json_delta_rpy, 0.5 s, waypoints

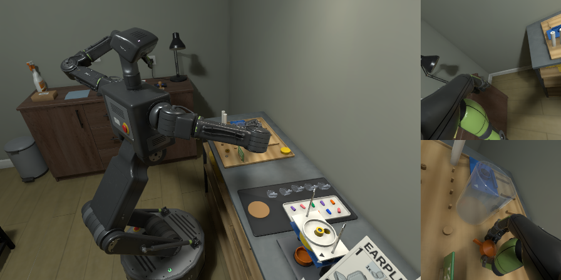R 542 -208 27, 0 0 -100, 88 47 0, 25, tips 15 26 124, 24 66 125, 6 66 125, -9 40 58, -21 40 53. L 314 484 384, 0 0 -100, -100 0 0, 96, tips 15 12 123, 21 -106 124, 4 -106 125, -13 -107 122, -28 -104 102. Base. Camera -376 -891 815, 56 62 -55, 73 -68 -3

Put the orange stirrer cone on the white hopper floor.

{"right": {"position": {"x": 0.1, "y": 0.3, "z": 7.8}, "grip": 0.11, "thumb": {"thumb_x": 1.0, "thumb_y": 14.0, "thumb_z": -3.4}, "index": {"index_x": -1.1, "index_y": -7.6, "index_z": -2.0}, "middle": {"middle_x": -0.3, "middle_y": -6.0, "middle_z": -2.2}, "ring": {"ring_x": -1.0, "ring_y": 1.0, "ring_z": -1.0}, "little": {"little_x": 0.0, "little_y": 1.0, "little_z": -2.0}}, "left": {"position": {"x": 0.0, "y": -0.1, "z": 0.0}}}
